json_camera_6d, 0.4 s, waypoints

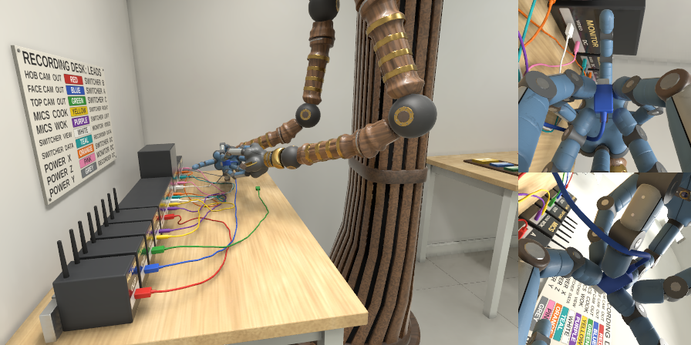R -143 -34 1231, -3 19 -98, -12 -98 -19, 16, tips 0 -17 162, 116 0 177, -1 18 161, -115 0 177. L -119 -40 1231, -83 4 55, -49 -52 -70, 34, tips 0 27 179, 26 0 179, 0 -27 179, -26 0 179. Base. Camera 436, -3 -97 -25
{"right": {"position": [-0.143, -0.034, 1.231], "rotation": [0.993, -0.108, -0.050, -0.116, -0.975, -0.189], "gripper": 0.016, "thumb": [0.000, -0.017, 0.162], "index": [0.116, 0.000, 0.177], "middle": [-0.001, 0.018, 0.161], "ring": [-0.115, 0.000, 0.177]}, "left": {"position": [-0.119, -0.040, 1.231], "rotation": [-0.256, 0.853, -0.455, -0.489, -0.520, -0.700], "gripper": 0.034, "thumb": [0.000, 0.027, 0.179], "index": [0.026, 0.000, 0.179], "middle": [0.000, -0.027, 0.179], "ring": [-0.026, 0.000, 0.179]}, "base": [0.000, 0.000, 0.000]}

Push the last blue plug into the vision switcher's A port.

{"right": {"position": [-0.143, -0.034, 1.231], "rotation": [0.993, -0.109, -0.051, -0.116, -0.975, -0.189], "gripper": 0.001, "thumb": [0.000, -0.013, 0.159], "index": [0.116, 0.000, 0.177], "middle": [-0.002, 0.010, 0.156], "ring": [-0.116, 0.000, 0.177]}, "left": {"position": [-0.121, -0.040, 1.235], "rotation": [-0.254, 0.869, -0.425, -0.489, -0.495, -0.718], "gripper": 0.026, "thumb": [0.000, 0.018, 0.179], "index": [0.023, 0.000, 0.179], "middle": [0.000, -0.027, 0.179], "ring": [-0.020, 0.000, 0.179]}, "base": [0.000, 0.000, -0.001]}
